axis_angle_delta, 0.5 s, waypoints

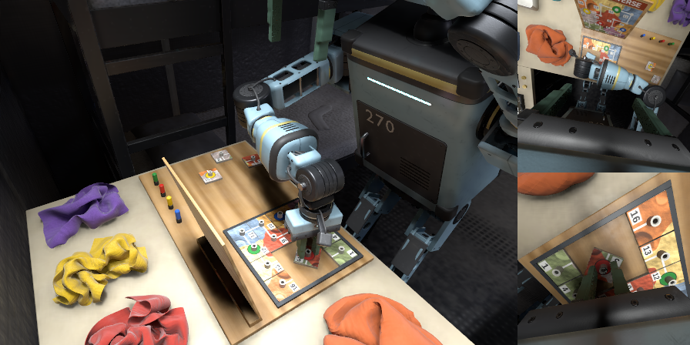R 420 65 35, 1 0 -100, 96 -27 1, 25. L 432 -19 479, 0 0 -100, 0 -100 0, 110. Base. Camera 786 416 637, -43 -67 -61, -84 54 1

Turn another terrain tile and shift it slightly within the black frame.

right position: 0.0 0.0 1.0; rotation: 0.48 -0.17 0.86 0.3; gripper: 0.7
left position: 0.0 0.0 0.0
base: 0.0 0.0 0.0
